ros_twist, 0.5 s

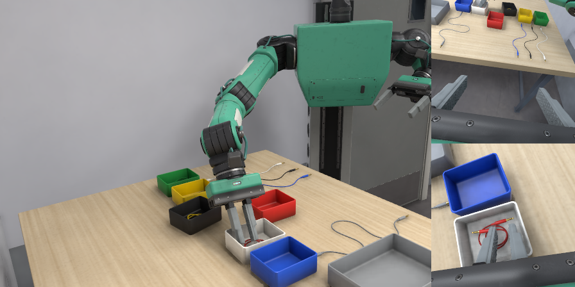R 920 -321 33, 50 25 -83, 45 -89 0, 18. L 445 93 171, 46 -71 -54, -83 -55 0, 110. Camera 1638 -280 467, -94 -12 -31, -11 99 -6

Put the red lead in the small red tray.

right_twist: {linear: {x: 0.000, y: 0.001, z: -0.023}, angular: {x: 0.00, y: 0.00, z: 0.00}}
right_gripper: {position: 0.018}
left_twist: {linear: {x: 0.000, y: 0.000, z: 0.000}, angular: {x: 0.00, y: 0.00, z: 0.00}}
left_gripper: {position: 0.110}
